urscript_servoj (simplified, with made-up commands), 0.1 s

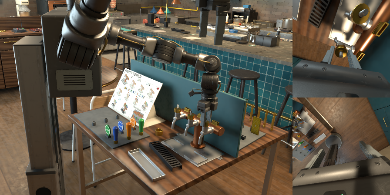R joints -21 147 45 103 -83 51 140, 436 -340 690, 0 0 -100, 0 -100 0, 110. L joints 71 -2 -71 31 -82 -26 67, 623 95 206, 0 0 -100, 77 63 0, 42. Torso joints 937. Base. Camera 140 -1113 817, 14 92 -36, 99 -15 2
right: servoj([-0.3716, 2.5573, 0.7853, 1.7983, -1.4559, 0.8968, 2.4370])
right: rq_move(0)
left: servoj([1.2325, -0.0295, -1.2450, 0.5475, -1.4377, -0.4575, 1.1776])
left: rq_move(158)
set_torso([0.937])
set_base([0.000, 0.000, 0.0000])

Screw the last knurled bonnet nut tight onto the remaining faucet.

left: servoj([1.2067, -0.0318, -1.1288, 0.5276, -1.4506, -0.5655, 1.6909])
set_base([0.000, 0.000, 0.0003])
